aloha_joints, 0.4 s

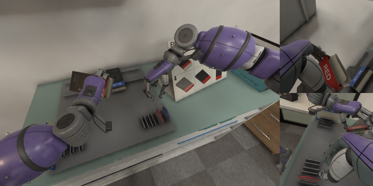R joints 93 61 -67 105 114 -78 -34, 409 -178 144, -34 2 -94, 19 98 -5, 18, tips 15 30 124, 23 63 125, 7 63 125, -10 40 66. L joints 72 40 -74 127 -23 -62 63, 527 19 149, 72 -9 -69, -60 41 -68, 84, tips 15 3 125, 24 -96 126, 6 -96 125, -10 -43 56. Torso joints 411. Base. Head -19 49. Camera 167 -25 488, 62 -21 -76, -32 -95 0
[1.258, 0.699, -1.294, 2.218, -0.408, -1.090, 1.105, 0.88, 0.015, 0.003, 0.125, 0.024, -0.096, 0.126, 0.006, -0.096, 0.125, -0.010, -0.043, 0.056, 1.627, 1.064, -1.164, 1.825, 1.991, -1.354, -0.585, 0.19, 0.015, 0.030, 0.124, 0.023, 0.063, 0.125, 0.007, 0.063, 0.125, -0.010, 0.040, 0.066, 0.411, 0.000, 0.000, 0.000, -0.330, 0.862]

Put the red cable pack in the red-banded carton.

[1.259, 0.699, -1.293, 2.219, -0.406, -1.092, 1.103, 0.72, 0.015, -0.004, 0.126, 0.024, -0.090, 0.127, 0.006, -0.095, 0.125, -0.010, -0.043, 0.056, 1.595, 1.084, -1.188, 1.826, 2.014, -1.351, -0.802, 0.18, 0.015, 0.030, 0.124, 0.023, 0.063, 0.125, 0.007, 0.062, 0.124, -0.010, 0.040, 0.066, 0.411, 0.000, 0.000, 0.000, -0.330, 0.861]
